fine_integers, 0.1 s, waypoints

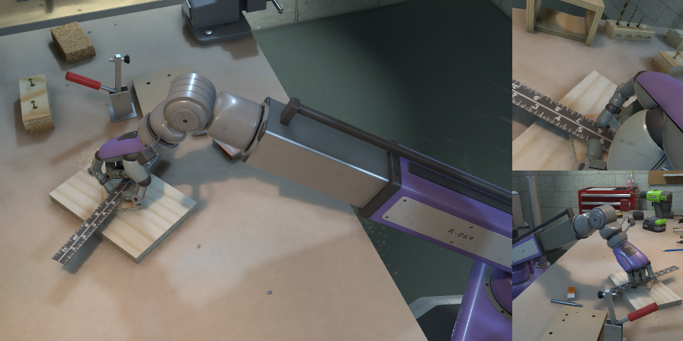R 726 288 32, 0 29 -96, 100 0 0, 2, tips 18 31 104, 18 64 105, 7 32 70, -8 28 65, -17 31 57. Camera 248 736 761, 30 -61 -74, -89 -45 0
72556,28758,3170,-20600,-20626,-3051,237,1822,3077,10427,1845,6399,10530,658,3229,7000,-779,2849,6457,-1669,3122,5664

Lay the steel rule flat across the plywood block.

72602,28767,2659,-20439,-20751,-3016,0,1857,3855,10046,2007,5392,10009,655,3229,6986,-802,2859,6321,-1651,3143,5775
